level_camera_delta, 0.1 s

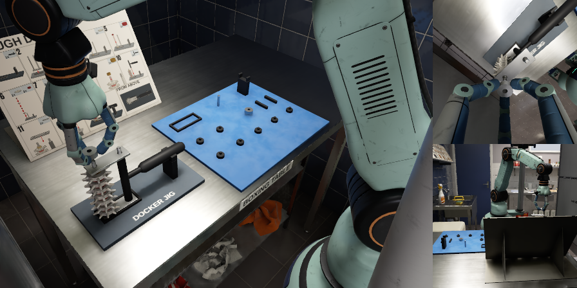R -213 397 440, 0 100 0, 86 0 -50, 21, tips 0 -18 146, 17 10 146, -16 9 146. Base. Camera 598, 3 65 76, 100 -4 0

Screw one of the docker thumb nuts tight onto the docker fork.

R500505504500500500485t500506498i493496497m507496497 B500500500
